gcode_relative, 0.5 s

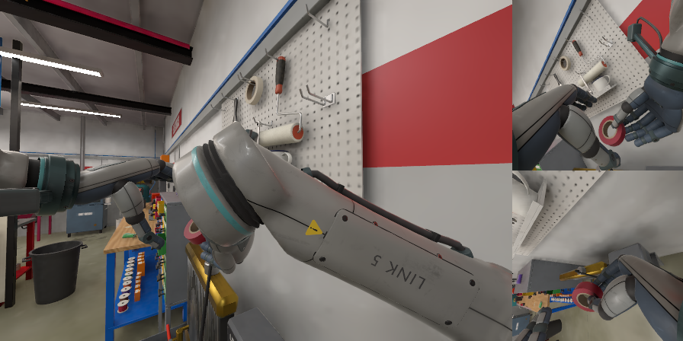R 477 68 762, 71 68 -17, 43 -61 -67, 15, tips 15 34 122, 20 64 123, 4 63 123, -12 59 120, -27 61 108. L 452 114 803, 55 -49 -68, -59 36 -73, 93, tips 15 9 122, 21 -103 119, 4 -104 123, -13 -105 120, -28 -101 99. Head -2 -1. Camera 139 -3 860, 100 -4 2, -4 -100 0

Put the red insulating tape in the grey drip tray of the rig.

T1 G91 G1 X0.0 Y0.0 Z0.0 A0.0 B0.0 C0.0 S0.6
T2 G91 G1 X31.9 Y-21.7 Z-32.5 A1.1 B-1.9 C2.1 S70.9
T2 M100 (thumb) 0.0 -10.0 0.2
T2 M100 (index) 0.0 8.5 2.5
T2 M100 (middle) 0.0 7.4 0.1
T2 M100 (ring) 0.1 7.4 -0.3
T2 M100 (little) 0.5 4.9 2.6
